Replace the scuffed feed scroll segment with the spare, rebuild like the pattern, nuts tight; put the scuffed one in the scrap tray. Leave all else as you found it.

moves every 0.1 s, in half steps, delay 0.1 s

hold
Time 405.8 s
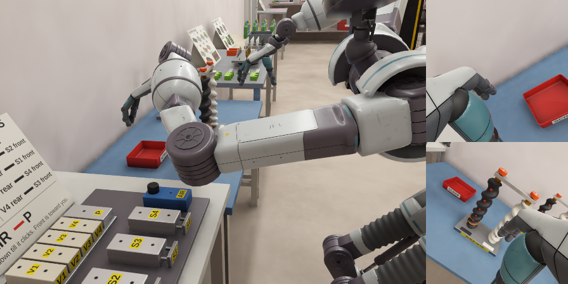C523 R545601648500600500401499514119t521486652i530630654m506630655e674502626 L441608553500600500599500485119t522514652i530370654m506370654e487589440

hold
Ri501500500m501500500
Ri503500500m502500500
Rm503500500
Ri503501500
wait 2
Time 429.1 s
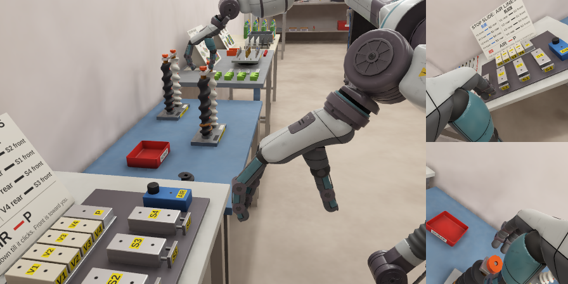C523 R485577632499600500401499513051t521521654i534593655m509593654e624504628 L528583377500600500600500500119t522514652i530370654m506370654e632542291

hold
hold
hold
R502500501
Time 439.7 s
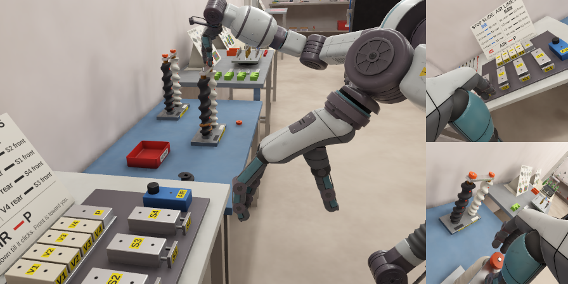C523 R492579663500600500487500599050t521523653i534593654m509593655e602568624 L528583377500600500600500500119t522514652i530370654m506370654e632542291

R502500504t500504500i500498500m500497500
R505498507t500506500i500496500m500494500
Rt500506500i500496500
Rt500505500i500496500m500494500
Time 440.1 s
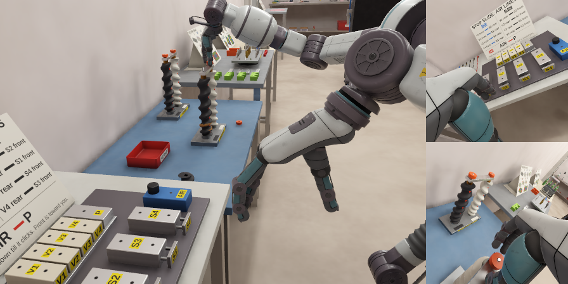C523 R493579664500600500487500599045t521526653i534591654m509590655e603568625 L528583377500600500600500500119t522514652i530370654m506370654e632542291

Rt500504500i500496500m500494500
Rt500504500i500496500m500494500
Rt500504500i500496500m500494500
Rt500504500i500496500m500494500
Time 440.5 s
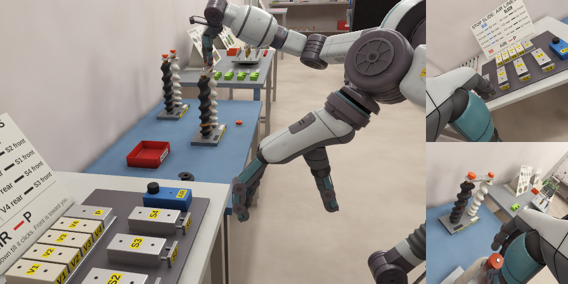C523 R493579664500600500486500599032t522532653i534586654m509582655e603568625 L528583377500600500600500500119t522514652i530370654m506370654e632542291

Rt500504500i500496501m500500499
Rt500505500i500496500m500501499
Rt499500500i500495500
Rt500499500i500494500
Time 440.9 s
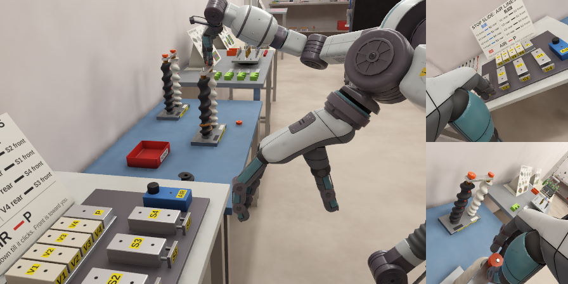C523 R493579664500600500486500599025t522535654i534581655m509582655e603568625 L528583377500600500600500500119t522514652i530370654m506370654e632542291

Ri500495500
Rt501518495i499493497m499492497
Rt503532490i498488495m499486495
Rt502525492i498491496m499490496
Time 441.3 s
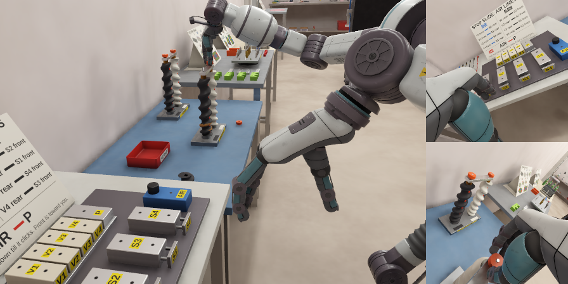C523 R493579664500600500486500599021t521537653i534577654m509581654e603568625 L528583377500600500600500500119t522514652i530370654m506370654e632542291

Rt503525492i498490497m500489496
Rt504529490i498487496m500487495
Rt504531488i498486495m500486494
R499500502500496500500t504535486i497484494m499484493
R499500502500474500500t505539483i497482493m499482492
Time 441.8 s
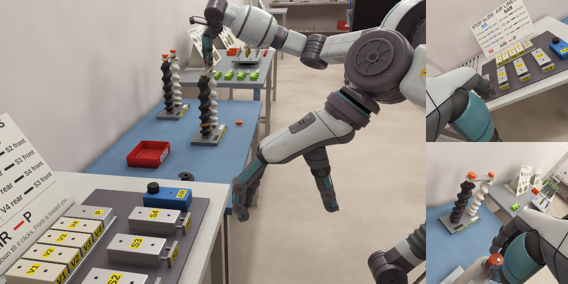C523 R493579664500600500485500599019t521538653i534576654m509580654e603568625 L528583377500600500600500500119t522514652i530370654m506370654e632542291

R499500502500446500500t506543480i497480492m499480491e559478525
R502500501500418500500
R501500503499402502500
R499502502497400501500t505542481
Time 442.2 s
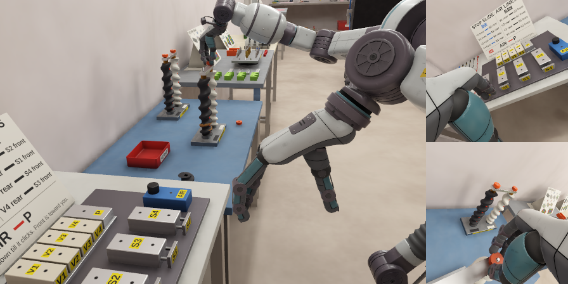C523 R493579663501600501437500578018t522539653i535576654m509580653e618562631 L528583377500600500600500500119t522514652i530370654m506370654e632542291

R497502501496404502500e554456518
R496502500496412502500
R496502500496420502500
R494502499498442503500
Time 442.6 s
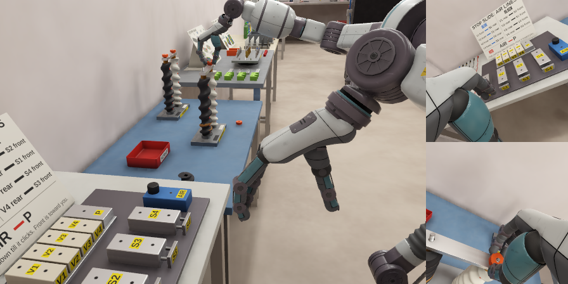C523 R494578663501600501405501531018t521539653i535575654m509580653e624556633 L528583377500600500600500500119t522514652i530370654m506370654e632542291

R494500499498472503500
hold
hold
Rt503531488i497487495m499486494
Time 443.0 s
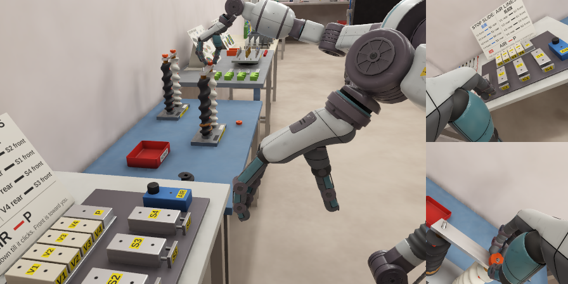C523 R494578664500600500401500513018t522538653i535575653m509580653e623558632 L528583377500600500600500500119t522514652i530370654m506370654e631542291

Rt501509498i499496499m500496499
Rt500499500i500501500m500501500
hold
R495502497i500502500m500501500
Rt501502499i500502500m500501500
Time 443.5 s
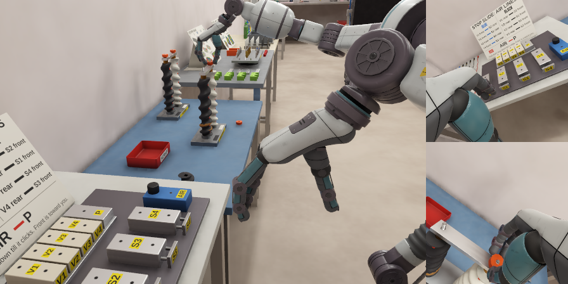C523 R493578663500600500401500513024t520534654i535576653m509581654e622558632 L528583377500600500600500500119t522514652i530370654m506370654e632542291

Rt501500499i500504500m500504500
Rt501495499i500508500m500508500
Rt502491500i499511501m500511501
Rt501487500i499513501m500512501
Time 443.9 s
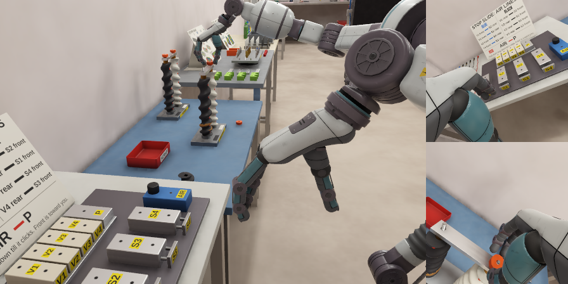C523 R493579663500600500401500513037t521529653i535584654m509589654e622558632 L528583377500600500600500500119t522514652i530370654m506370654e632542291

Rt500493501m500507501
hold
R499500502t500501500m500499500
R487498506m500498500
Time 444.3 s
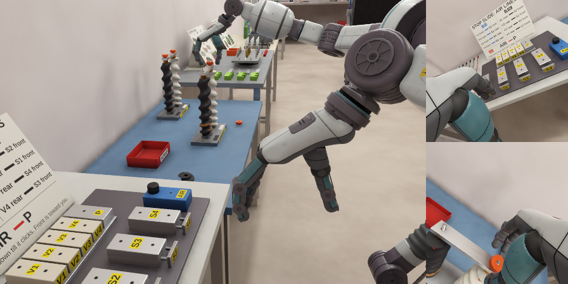C523 R493579663500600500401500513052t522522654i534593654m509595655e622558632 L528583377500600500600500500119t522514652i530370654m506370654e632542291

R474496513
R471498527
R472498537
R464500530t498506500
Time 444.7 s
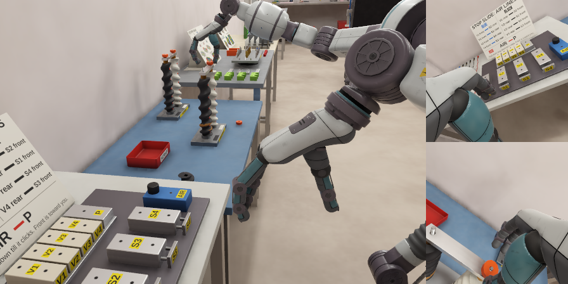C523 R488578668500600499401500513057t522516654i534593654m509594655e612562629 L528583377500600500600500500119t522514652i530370654m506370654e631542291

R453500510t499509500
R453502485t501510500
R464500463503500499500t504510499
R489500452t506506499
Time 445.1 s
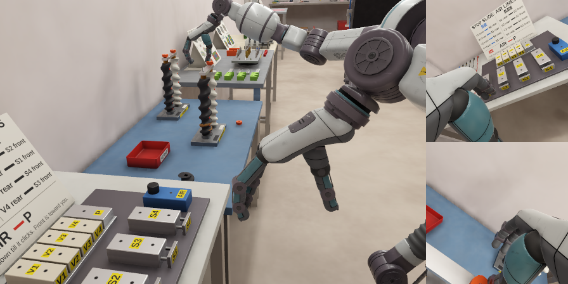C523 R479578667500600499401500512046t518527653i534593654m509594655e602564625 L528583377500600500600500500119t522514652i530370654m506370654e631542291

R515498453t505500500
R538498474t501496501
R548500493
R544502516t498493501e553480519
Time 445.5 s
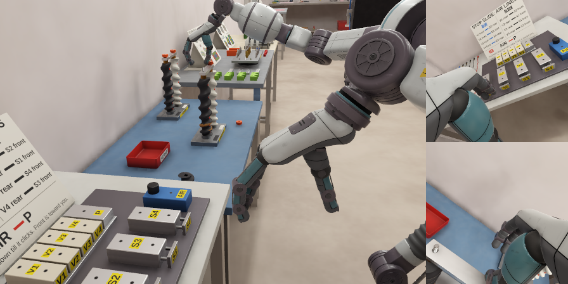C523 R485578660500600501401500513044t525529653i534593654m509594655e612563629 L528583377500600500600500500119t522514652i530370654m506370654e632542291

R533500535t495492500e532482512
R513502549t493493500e495492501
R489504551t489497499
R465506537t491503499
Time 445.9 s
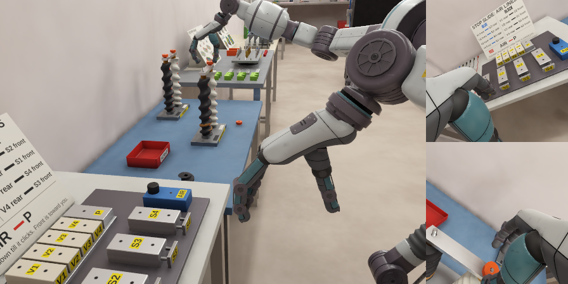C523 R488577668500600500401500513057t522516653i534593654m509594655e612561629 L529583377500600500600500500119t522514652i530370654m506370654e631542291

R451504513t495505499
R454500483t499505500
R468496463t502505500
R492496454t504504501
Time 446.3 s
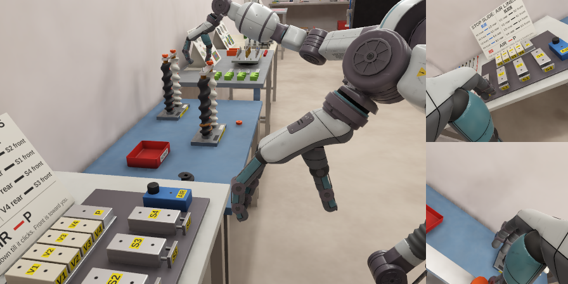C523 R479578667500600500401500512049t513524652i534593654m509594655e602563626 L528583377500600500600500500119t522514652i530370654m506370654e631543291

R514500455t507501501
R538500471t507497501
R547502490t505493501
R547500515t502491501
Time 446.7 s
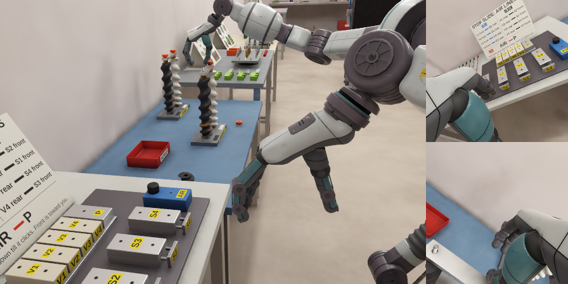C523 R484578660500600501401500512043t525529653i534593654m509594655e612563629 L528583377500600500600500500119t522514652i530370654m506370654e632542291

R536500537t498490501
R512500551t495492501
R487502550t492496500
R463506532t492502500
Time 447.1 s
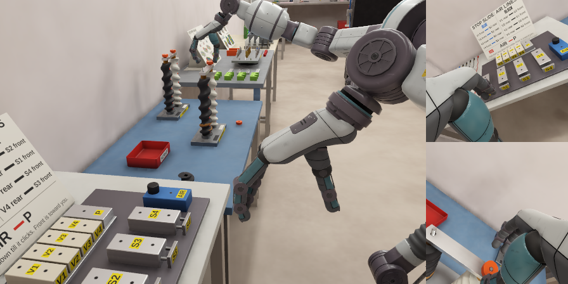C523 R488577668500600500401500513058t524515654i534593654m509594655e612562629 L529583377500600500600500500119t522514652i530370654m506370654e632542291

R452504511t494506499
R453500485t498508499
R467498465t502509500
R490498453t506508500
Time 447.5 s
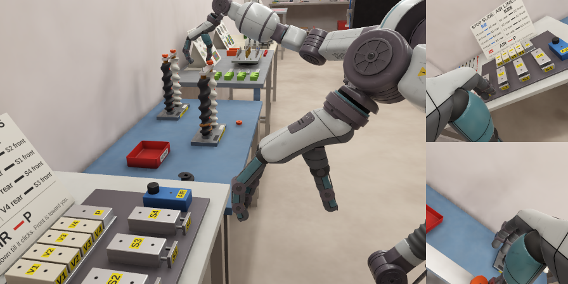C523 R479578667500600500401500512050t513523652i534593654m509594655e602564625 L528583377500600500600500500119t522514652i530370654m506370654e631542291

R514500452t509503501
R537500468t508498501e561492522
R549500491t505495501
R546498517t502494501
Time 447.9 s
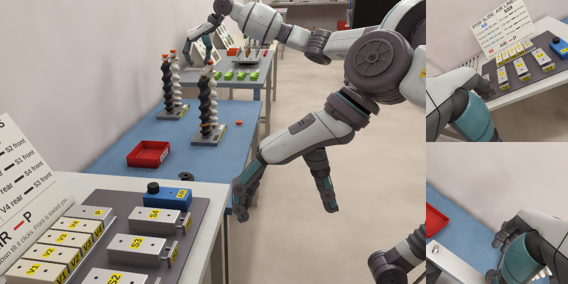C523 R483577660500600501401500512043t524529653i534593654m509594655e608564627 L528583377500600500600500500119t522514652i530370654m506370654e632542291

R533500535t499494500
R511502548t495494500
R487504550t490497500
R464506535t490502499
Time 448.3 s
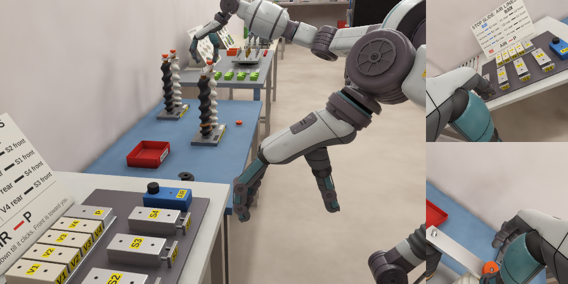C523 R488577668500600500401500513057t525515654i534593654m509594655e612561629 L529583377500600500600500500119t522514652i530370654m506370654e632542291

R451506513t493507499
R453502485t497508499
R465500464t501509500
R490498453t505507500
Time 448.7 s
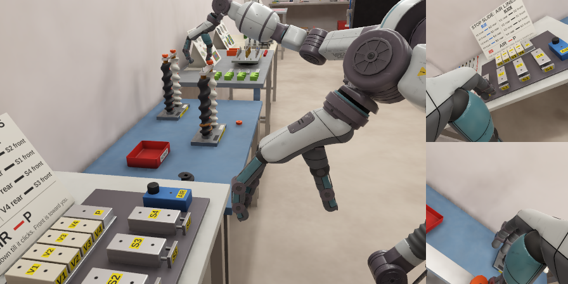C523 R479577667500600500401500512049t513524652i534593654m509594655e602563625 L528583377500600500600500500119t522514652i530370654m506370654e631542291

R515500453t507502501
R538500471t506499501
R546500492t504495501
R546500517t502491501
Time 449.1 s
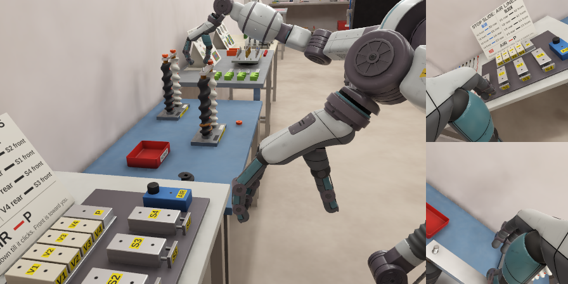C523 R484577660500600501401500512042t525531653i534593654m509594655e611563628 L528583377500600500600500500119t522514652i530370654m506370654e632542291

R535500536t498490501
R513502549t494491501
R489504551t490495500
R465506537t490501499
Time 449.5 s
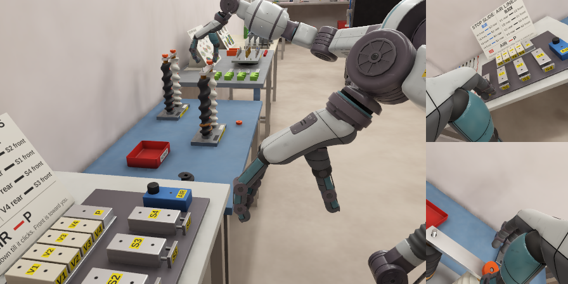C523 R488576668500600500401500513057t524515654i534593654m509594655e612562629 L529583377500600500600500500119t522514652i530370654m506370654e632542291

R451504513t493505499
R452500484t498507499
R468498463t501507500
R492498454t505505500
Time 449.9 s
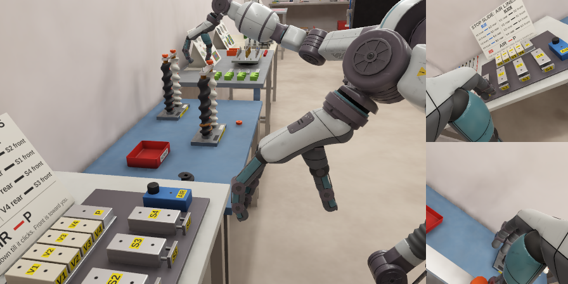C523 R479577667500600500401500512049t514524652i534593654m509594655e601564625 L528583377500600500600500500119t522514652i530370654m506370654e631542291

R516500456t507501501e542500515
R538500471t507497501
R547500490t505494501
R547500515t502489502
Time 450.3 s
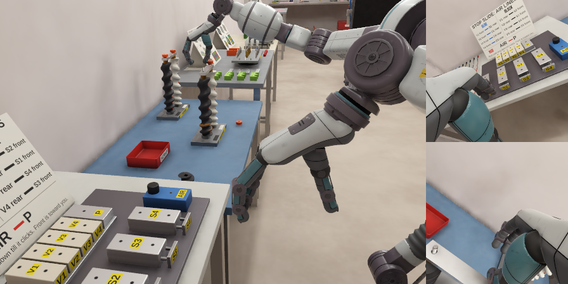C523 R484577660500600501401500512042t525531652i534593654m509594655e611563629 L528583377500600500600500500119t522514652i530370654m506370654e632542291

R536500537t498489501
R513502549t495490501
R495504553t491495500
R496508544t492500500
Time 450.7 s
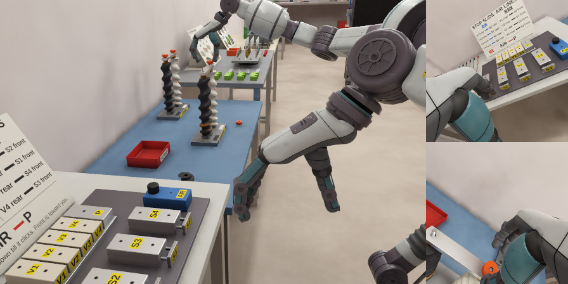C523 R489576668500600500401500513057t524515654i534593654m509594655e612561629 L529583377500600500600500500119t522514652i530370654m506370654e632542291

R509506528t494504500
R527502502t499505500
R534498478t501505500
R522500462
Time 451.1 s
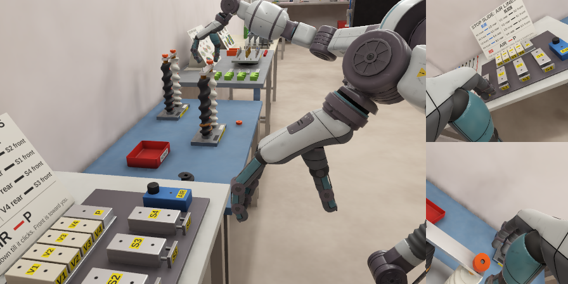C523 R491578671500600500401500513053t520520654i534593654m509594655e614561630 L528583377500600500600500500119t522514652i530370654m506370654e631542291

R507504460
R497506473
hold
hold
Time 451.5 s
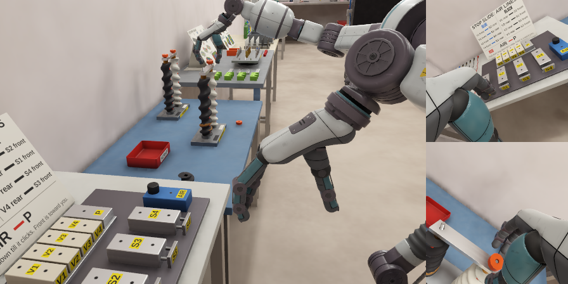C523 R493578664500600501401500512050t521522654i534593654m509594655e622558632 L528583377500600500600500500119t522514652i530370654m506370654e632542291

hold
hold
R497500501
R486498504
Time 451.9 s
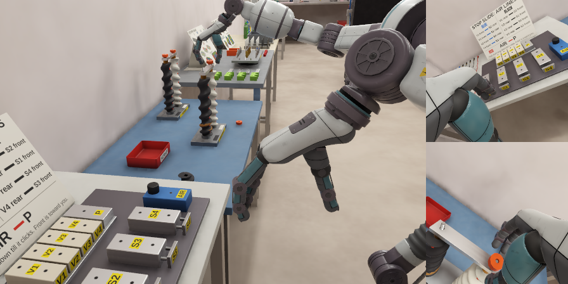C523 R493578664500600500401500512050t521522654i534593654m509594655e621559632 L528583377500600500600500500119t522514652i530370654m506370654e631542291

R474494508
R472494521
R474498533
R466498531t500505499
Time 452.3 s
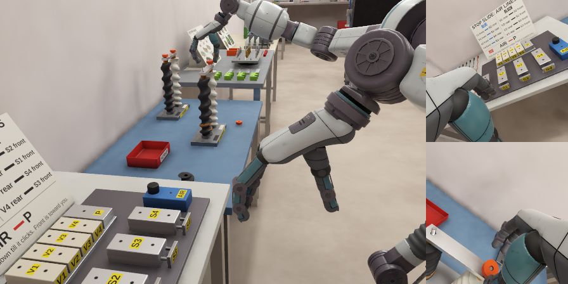C523 R488577668500600500401500513055t521517654i534593654m509594655e612562629 L528583377500600500600500500119t522514652i530370654m506370654e631542291

R454500512t500507499
R452502486t502506499
R464500466t504504499
R489498455t505501500
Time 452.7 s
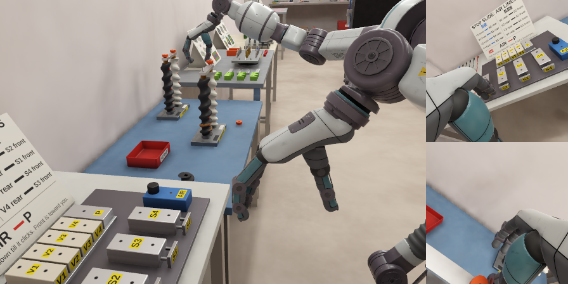C523 R479577667500600499401500512047t520526653i534593654m509594655e602563625 L528583377500600500600500500119t522514652i530370654m506370654e631542291

R514498455t502498501
R537500473t500498501
R547502490t499496501
R545502514t498496500e553482519
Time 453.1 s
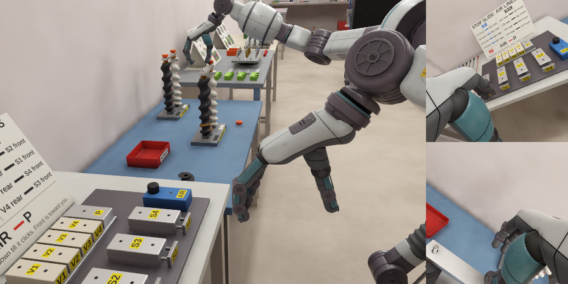C523 R485577660500600501401500513047t524525653i534593654m509594655e611563629 L528583377500600500600500500119t522514652i530370654m506370654e632542291

R538500531t496496500e538478515
R533502526e539478513
R531504511t495501500
R521504500t499501500
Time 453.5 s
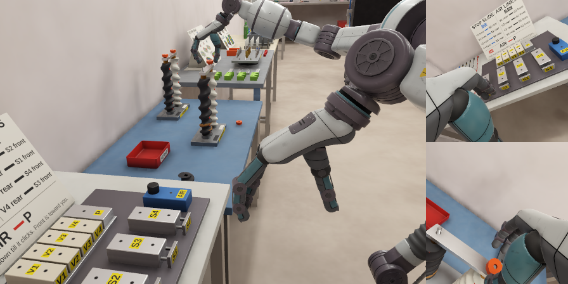C523 R491577664500600501401500513052t521521653i534593654m509594655e618560631 L528583377500600500600500500119t522514652i530370654m506370654e632542291

R508504498t501501500
hold
Rt501501500
hold
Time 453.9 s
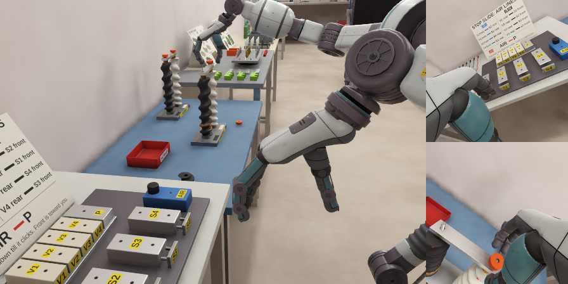C523 R493578664500600500401500512051t521522653i534593654m509594655e622558632 L528583377500600500600500500119t522514652i530370654m506370654e632542291

hold
Rt500502500i500499500m500498500
R500502500t500505500i500495500m500495500
Rt500505500m500495500
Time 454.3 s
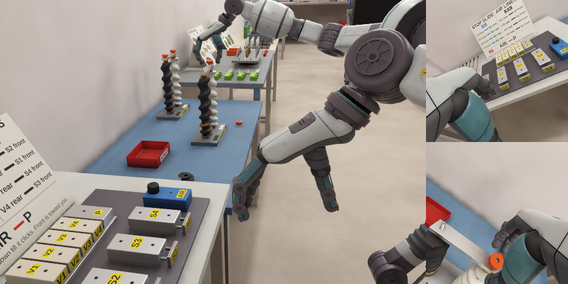C523 R493578664500600500401500512047t521524653i534592654m509591655e622558632 L528583377500600500600500500119t522514652i530370654m506370654e631542291

R500500500t500505500i500495500m500495500
Rt500504500i500495500m500495500
Rt500504500i500495500m500495500
Rt500505500i500495500m500495500
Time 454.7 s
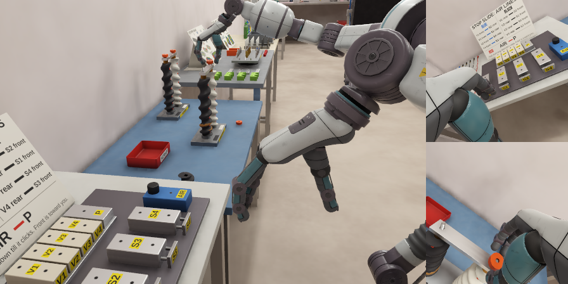C523 R493578664500600500401500512035t521529653i534585654m509585655e622558632 L528583377500600500600500500119t522514652i530370654m506370654e631542291

Rt500505500i500495500m500495500
Rt500505500i500495500m500495500
Rt500505500i500495500m500495500
Rt500500499i500495500m500495500
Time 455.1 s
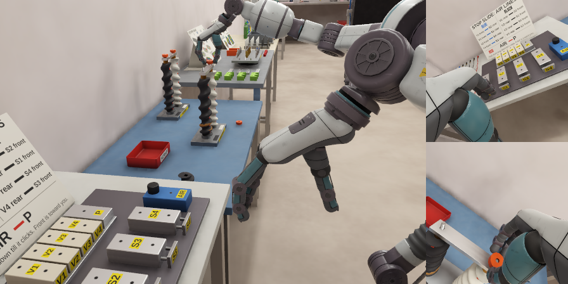C523 R493578664500600500401500512024t521534654i534579655m509579655e622558632 L528583377500600500600500500119t522514652i530370654m506370654e631542291

Rt500502499i500499500m500499499
Rt501509498i499497499m500497498
Rt501517496i499495498m500494497
Rt502521495i498492498m500492497
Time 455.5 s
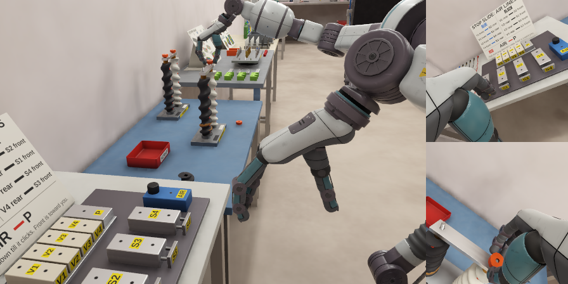C523 R493578664500600500401500512023t522535653i534578655m509578654e622558632 L528583377500600500600500500119t522514652i530370654m506370654e632542291

Rt501519495m500492497
Ri499492498m500491497
Ri499491497
hold
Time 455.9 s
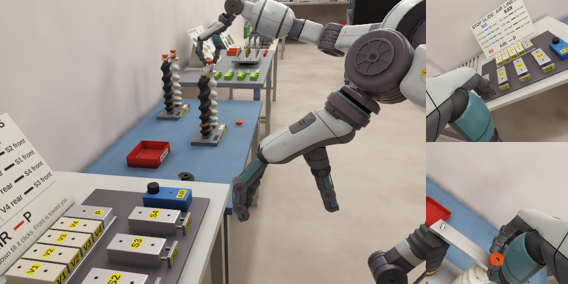C523 R493578664500600500401500512020t522536653i534577655m509578654e622558632 L528583377500600500600500500119t522514652i530370654m506370654e631542291

hold
R497496501
R497490501
R498476499
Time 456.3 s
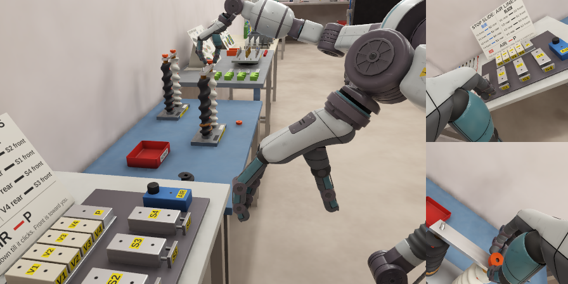C523 R493577664500600500401500512020t522536653i534576654m509578654e621558632 L528583377500600500600500500119t522514652i530370654m506370654e631542291

R500462500
R500454500
R500452500
R508462509
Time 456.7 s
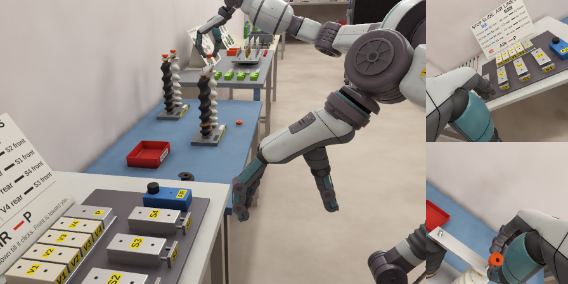C523 R493568664500600500401500512020t522536653i534577654m509578655e618557632 L528583377500600500600500500119t522514652i530370654m506370654e631542291

R518476524
R538496545
R554514562e556466514
R560538567e580432518
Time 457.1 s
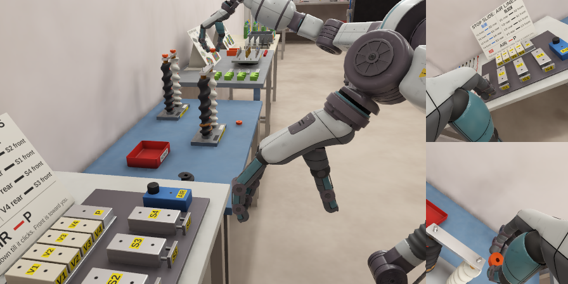C523 R500567672500600500401500512020t522536653i534577654m509578655e624553633 L528583377500600500600500500119t522514652i530370654m506370654e632542291

R558558564e585396517
R551572555e568394510 Le500502500
R542586547e542422503
R537592547e529452498
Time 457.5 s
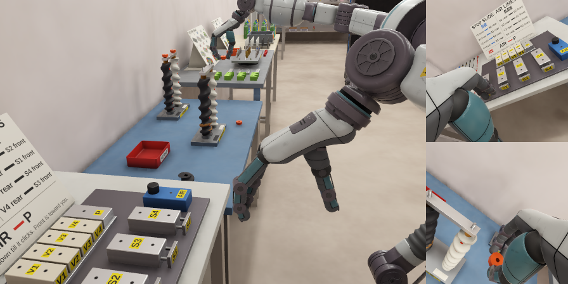C523 R511581684500600501401500512020t522536653i534577654m509578655e638534635 L528583377500600500600500500119t522514652i530370654m506370654e632542291

R535596543e514470499
R537602540
R536592542
R535596539
